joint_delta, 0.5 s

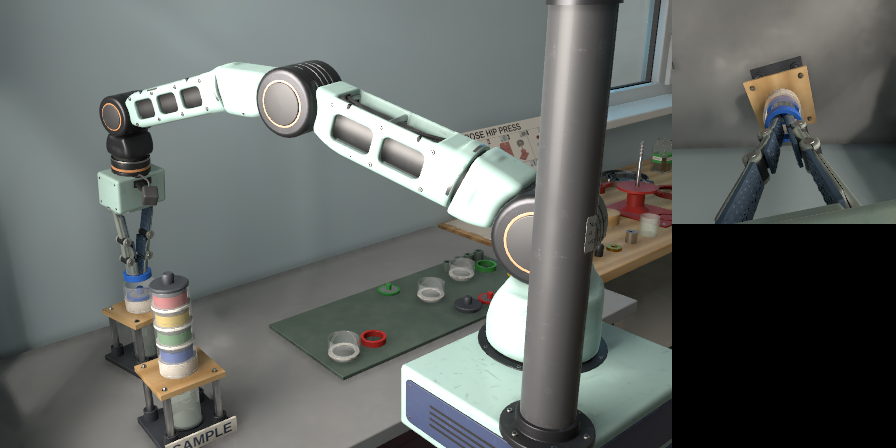R joints -21 64 -1 39 0 69 6, 712 249 967, 14 3 -99, -24 97 -1, 15. Torso joints 389. Base. Camera -412 620 1436, 76 -55 -34, -60 -80 -3

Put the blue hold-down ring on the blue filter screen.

R501516502500501488499499 B500500500
